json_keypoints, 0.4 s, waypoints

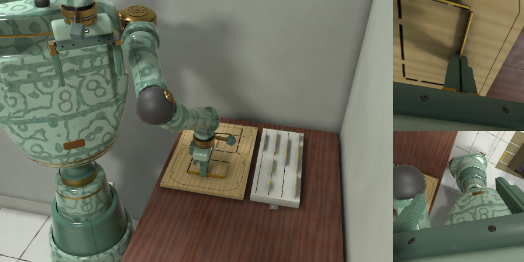R 344 55 514, 0 0 -100, 0 -100 0, 110. L 208 378 14, 0 0 -100, 82 -58 0, 1. Base. Camera 1180 -36 961, -75 30 -59, 37 93 0
{"right": {"points": [343.6, 55.1, 633.9, 343.9, 120.3, 514.0, 343.9, -9.7, 513.8]}, "left": {"points": [207.8, 378.3, 134.2, 216.6, 372.4, 14.2, 199.5, 384.5, 14.2]}, "base": [0.0, 0.0, 0.000]}

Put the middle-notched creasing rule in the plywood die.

{"right": {"points": [343.5, 55.1, 633.7, 343.9, 120.4, 513.9, 344.0, -9.6, 513.5]}, "left": {"points": [208.2, 378.4, 133.9, 222.3, 368.7, 13.9, 194.5, 388.3, 13.9]}, "base": [-0.1, 0.0, 0.000]}
